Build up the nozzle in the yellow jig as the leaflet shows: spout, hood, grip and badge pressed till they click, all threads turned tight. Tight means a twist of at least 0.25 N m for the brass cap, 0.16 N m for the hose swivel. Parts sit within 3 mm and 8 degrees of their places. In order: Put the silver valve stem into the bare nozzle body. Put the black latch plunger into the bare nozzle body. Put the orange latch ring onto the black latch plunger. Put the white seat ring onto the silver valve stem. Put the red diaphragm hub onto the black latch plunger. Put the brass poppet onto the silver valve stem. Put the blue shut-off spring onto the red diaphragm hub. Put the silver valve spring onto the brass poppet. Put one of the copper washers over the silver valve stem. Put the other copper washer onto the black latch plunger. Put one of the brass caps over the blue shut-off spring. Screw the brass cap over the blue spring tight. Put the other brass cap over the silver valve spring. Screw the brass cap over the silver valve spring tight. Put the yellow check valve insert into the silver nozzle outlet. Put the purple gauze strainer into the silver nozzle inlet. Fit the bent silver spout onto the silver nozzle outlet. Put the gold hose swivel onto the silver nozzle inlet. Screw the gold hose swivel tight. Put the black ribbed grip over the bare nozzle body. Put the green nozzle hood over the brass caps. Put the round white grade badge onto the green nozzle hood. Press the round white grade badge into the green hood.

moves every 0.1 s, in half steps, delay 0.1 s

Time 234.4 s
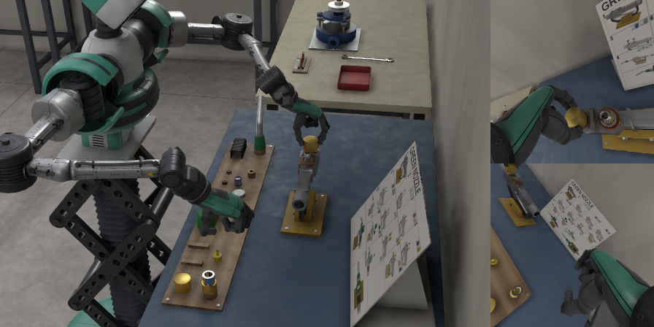C532 R485730549499600500597501523027t516517607i516576607m506544574r490540566l479539560e379679545 L540745674502600497401501486036t516478624i524427626m506426625r490460566l478461560e489692754

L501498506500604498500i498516496m500515495r500500497
L501498504500600500500t501471490i498517496m500516495r500500497l501500497e477480538
L501498504500594500500
L503498503498588498500t500472491r500500497
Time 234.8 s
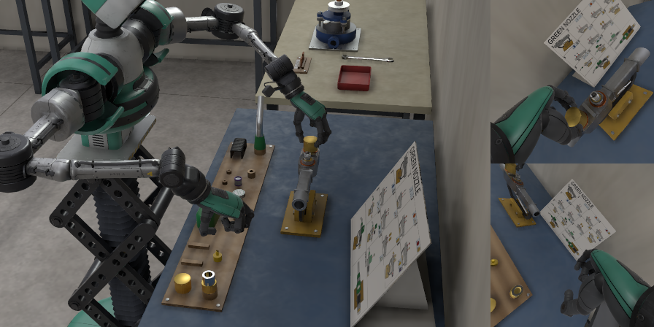C532 R485730549499600500597501523027t516517607i516576607m506544574r490540566l479539560e379678545 L540746674498600498423500564033t517476624i524429625m506428625r490460561l479461556e482687766

L503498503498584498500r500500497l500500498
L505498503500586500500
L505498503500590500500
L505500503500596500500r499499498l500499498e534514440
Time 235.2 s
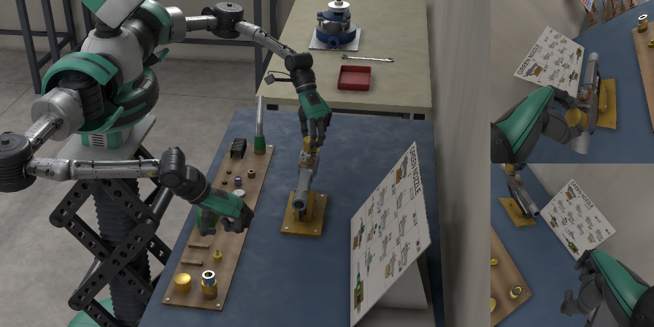C532 R485730549499600500597501523027t516517607i516576607m506544574r490540566l479539560e379678545 L540745675497600498466501594033t517476624i524429626m506428625r491460559l479461553e484689764

L504500501500604500500
L504500501500610500500
L504500501500610500500
L502502500500610502500t499472490r500498499l500499499e537484365
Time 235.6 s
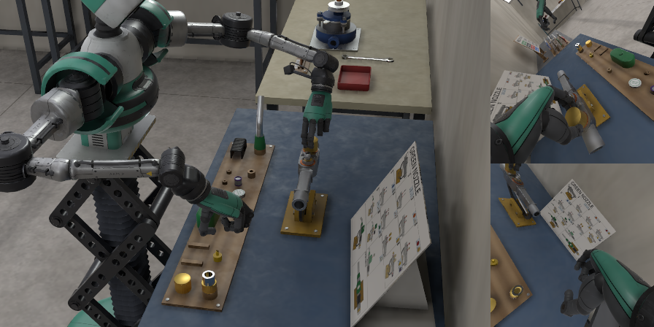C532 R485730550499600500597501523027t516517607i516576607m506544574r490540566l479539560e379678545 L541745675497600500546502589033t517476624i524429626m506428625r490459557l479460552e493692743

L502502498502610502500
L500500498502580500500
L500500498502538500500
hold
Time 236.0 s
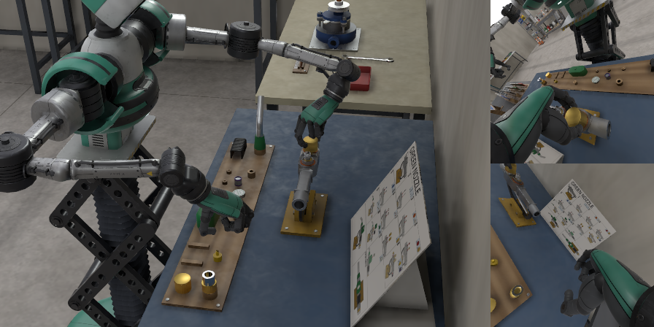C532 R485730549499600500597501523027t516517607i516576607m506544574r490540566l479539560e379678545 L541745675497600502589502545033t516477624i524430626m506428625r490457556l478459551e496689722

hold
L500500500500498500500t499473492i498515496m499514495
L502500500500488500500t500488497i499507498m500506498
L502500500500454500500t501500500i500499500m501500500
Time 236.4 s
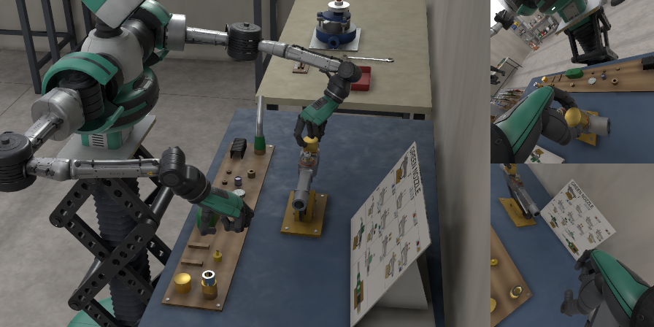C532 R485730550499600500597501523027t516517607i516576607m506544574r490540566l479539560e379678545 L541745675497600502590502544033t515477624i524430626m506428625r490457556l478459551e496689723

L502500500500416500500t501501500i500499500m500499500e485506614
L502500502500394500500t500502500i500498500m500499500
L501498504498388500500t500502500i499498500m500498500
L499498504498386500500t500504500i499497500m500497500e456496622
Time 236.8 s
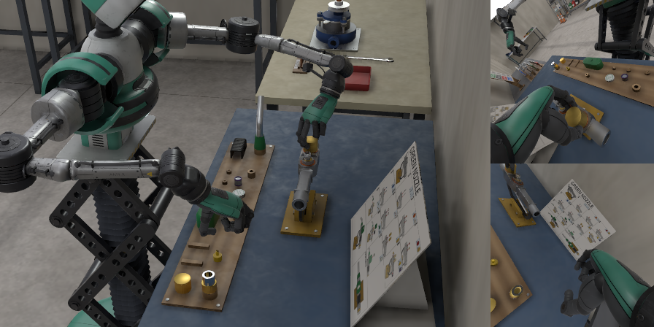C532 R485730549499600500597501523027t516517607i516576607m506544574r490540566l479539560e379678545 L541746675497600502559501581037t516479624i525427626m507426625r490457556l478459551e494690740

L498496502498388500500t500505500i499495500m500494500r500500503l500500503
L498496500496398499500t499504500r500501504l500501503
L496498499496408499500m500498499r500502507l501502506
L496498499498414500500i500500499m500502500r500501504l500501504e478470539
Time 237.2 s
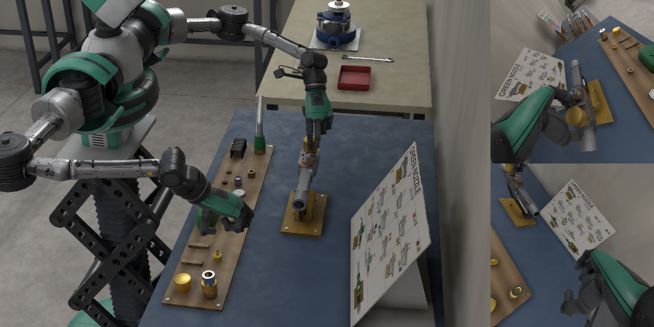C532 R485730550499600500597501523027t516517607i516576607m506544574r490540566l479539560e379678545 L541745675497600499485501599047t516484624i524422626m507421625r490458558l478459553e486688761

L498498498498418500500i500501500r500499504l500500503
L498498498498418500500r500500502l500500502
L498500498500414500500r500500502
L500498498500408500500
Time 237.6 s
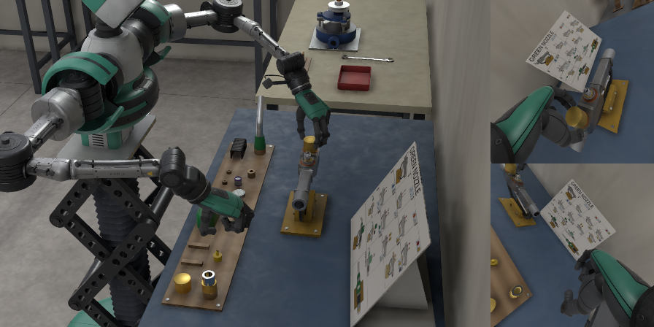C532 R485730550499600500597501523027t516517607i516576607m506544574r490540566l479539560e379678545 L540745675499600497427501568047t515484624i524422626m507423625r490459564l478460558e483683766

L500500498498402500500r500501501l501500501
L502500498498394500500r500501501
L501500496500390500500
L501500496502388500500r500500501l500500501
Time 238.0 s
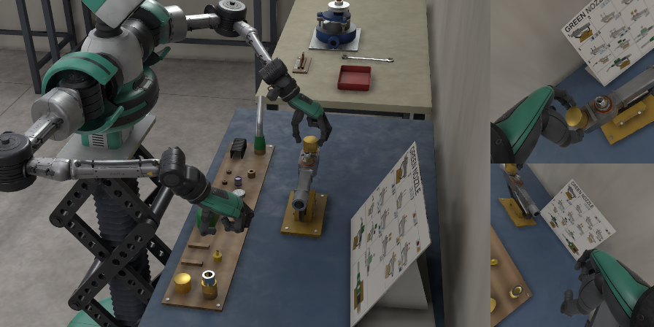C532 R485730550499600500597501523027t516517607i516576607m506544574r490540566l479539560e379678545 L540745675501600496400501504047t515484624i524422626m507423625r490460565l479460559e488687756

L500500498502408502500r500500501e534514417
L498500498502448502500
hold
hold
